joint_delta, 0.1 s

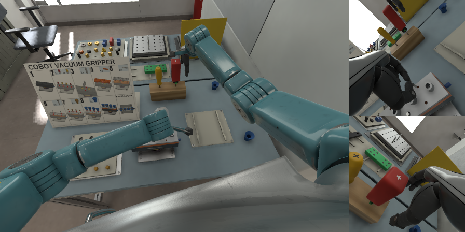R joints 52 13 -26 56 12 -67 27, 651 -249 187, 0 0 -100, 98 -20 0, 75, tips 15 2 124, 24 92 125, 6 92 125. L joints 48 4 -83 93 11 -84 75, 398 -76 128, 0 0 -100, -98 18 0, 0, tips 18 -35 106, 19 -53 108, 7 -43 67. Torso joints 508. Base. Head -17 56. Camera 88 -21 673, 53 -17 -83, -30 -96 0

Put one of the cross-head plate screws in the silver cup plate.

R499500500501500500500500t500499500i500500500m500500500 L500498500493499505499500t500498499i500503499m500500500 B500500500 E501500
